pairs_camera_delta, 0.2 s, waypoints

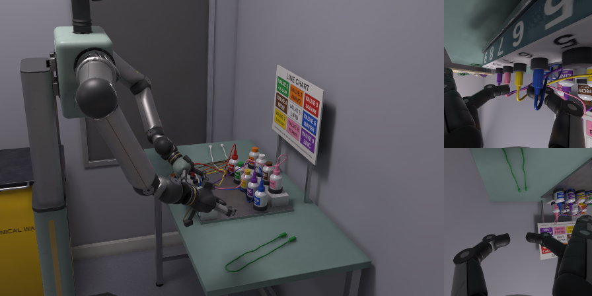R 21 184 1544, 73 27 62, -54 -33 77, 24, tips 0 -22 129, 23 99 132, 0 20 131, -23 102 129. L -80 154 1955, 68 69 -26, 58 -29 76, 26, tips 0 23 129, 23 -102 129, 0 -20 130, -23 -102 129. Base. Camera 993, 3 -92 -39

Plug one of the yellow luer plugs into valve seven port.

R: position x=+0 y=+0 z=+0 rotation rx=-0.1 ry=+0.0 rz=+0.0 grip=-1 thumb thumb_x=+0 thumb_y=+0 thumb_z=+0 index index_x=+0 index_y=+4 index_z=-4 middle middle_x=+0 middle_y=+0 middle_z=+0 ring ring_x=+0 ring_y=-1 ring_z=+0 | L: position x=-7 y=-19 z=-3 rotation rx=+6.8 ry=-3.1 rz=+9.4 grip=-2 thumb thumb_x=+0 thumb_y=-2 thumb_z=+1 index index_x=+0 index_y=+0 index_z=+0 middle middle_x=+0 middle_y=+0 middle_z=+0 ring ring_x=+0 ring_y=+0 ring_z=+0 | base forward=+0 left=+0 turn_left=+0.0
